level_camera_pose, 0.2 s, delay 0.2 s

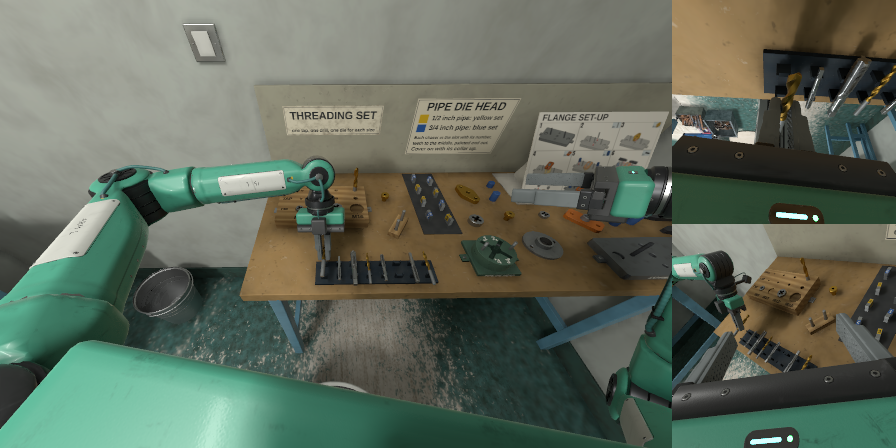R 333 242 311, -68 41 60, 72 22 66, 110. L -31 478 335, 5 91 -41, 100 -8 -6, 9. Base. Head 9 47. Camera 1412, 0 73 68, 100 0 0
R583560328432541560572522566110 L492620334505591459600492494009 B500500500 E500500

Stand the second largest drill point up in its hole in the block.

L494605354521597490591477465000
